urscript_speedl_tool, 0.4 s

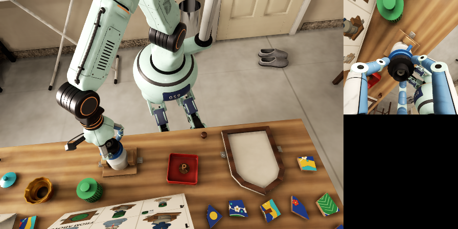R -245 657 318, 0 100 0, -19 1 98, 56, tips 0 -36 146, 33 14 147, -28 23 146. Base. Camera 810, -5 83 55, 100 6 0

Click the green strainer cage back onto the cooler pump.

speedl(in_tool([0.027, -0.025, -0.108, 0.00, 0.00, 0.00]), a=5)
rq_move(136)
set_thumb([0.000, -0.008, 0.000])
set_index([0.004, 0.011, 0.001])
set_middle([-0.016, -0.002, 0.001])
set_base([0.000, 0.000, 0.000])
